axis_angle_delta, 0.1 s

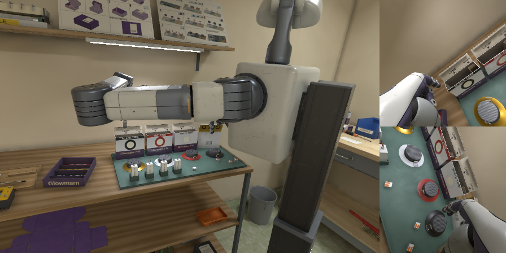R 369 -275 195, -25 -22 -94, 96 10 -27, 96, tips 15 -12 123, 23 106 124, 6 106 125, -10 40 66, -21 39 60. L 653 144 252, 0 0 -100, -90 43 0, 72, tips 15 12 123, 15 -105 124, 6 -43 75, -10 -40 66, -21 -39 60. Camera -190 697 564, 60 -74 -31, -76 -64 7

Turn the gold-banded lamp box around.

right position: 2.2 0.8 1.4; rotation: 0.70 -0.53 -0.47 6.9; thumb: 0.0 0.0 0.0; index: -0.1 0.0 0.0; middle: 0.0 0.0 0.0; ring: 0.0 0.0 0.0; little: 0.0 0.0 0.0
left position: 0.0 0.0 0.0; gripper: 7.2; thumb: 0.0 0.0 0.0; index: 0.0 0.0 0.1; middle: 0.0 -0.1 0.0; ring: 0.0 0.0 0.1; little: 0.0 0.0 0.0
